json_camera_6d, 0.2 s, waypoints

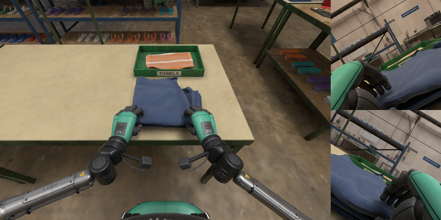R 85 38 536, -24 -2 97, -8 -100 -4, 29, tips 15 25 125, 21 69 126, 4 69 126, -12 69 122, -28 71 109. L -95 38 533, 21 -4 98, -2 100 4, 31, tips 15 -24 124, 21 -70 125, 4 -70 125, -13 -70 122, -27 -72 109. Base. Head 0 46. Camera 499, 0 -62 -78
{"right": {"position": [0.085, 0.038, 0.536], "rotation": [-0.968, 0.090, -0.234, -0.083, -0.996, -0.041], "gripper": 0.029, "thumb": [0.015, 0.025, 0.125], "index": [0.021, 0.069, 0.126], "middle": [0.004, 0.069, 0.126], "ring": [-0.012, 0.069, 0.122], "little": [-0.028, 0.071, 0.109]}, "left": {"position": [-0.095, 0.038, 0.533], "rotation": [0.978, 0.032, -0.206, -0.023, 0.999, 0.043], "gripper": 0.031, "thumb": [0.015, -0.024, 0.124], "index": [0.021, -0.070, 0.125], "middle": [0.004, -0.070, 0.125], "ring": [-0.013, -0.070, 0.122], "little": [-0.027, -0.072, 0.109]}, "base": [0.000, 0.000, 0.000], "head": [0.001, 0.800]}

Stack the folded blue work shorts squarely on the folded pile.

{"right": {"position": [0.085, 0.038, 0.536], "rotation": [-0.968, 0.090, -0.234, -0.083, -0.996, -0.041], "gripper": 0.033, "thumb": [0.015, 0.022, 0.125], "index": [0.021, 0.071, 0.126], "middle": [0.004, 0.071, 0.126], "ring": [-0.012, 0.072, 0.122], "little": [-0.028, 0.074, 0.109]}, "left": {"position": [-0.095, 0.037, 0.532], "rotation": [0.978, 0.032, -0.206, -0.023, 0.999, 0.043], "gripper": 0.034, "thumb": [0.015, -0.022, 0.124], "index": [0.021, -0.071, 0.125], "middle": [0.004, -0.071, 0.125], "ring": [-0.013, -0.072, 0.122], "little": [-0.027, -0.074, 0.109]}, "base": [0.000, 0.000, 0.000], "head": [0.001, 0.799]}
